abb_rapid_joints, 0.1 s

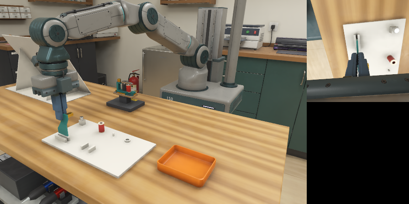R joints 14 59 12 44 -11 78 -95, 744 -111 91, 0 0 -100, -100 1 0, 3. Torso joints 453. Base. Camera 1090 413 353, -79 -50 -36, -54 84 1
MoveAbsJ [13.6,58.6,12.2,43.7,-10.6,78.4,-94.7], vmax, fine, tool0;
g_MoveTo 2.7;
Set_torso [452.6];
Set_base [0.0,0.0,0.0];

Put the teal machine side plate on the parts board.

MoveAbsJ [13.7,58.9,12.2,44.4,-10.6,77.5,-94.7], vmax, fine, tool0;
g_MoveTo 0.1;
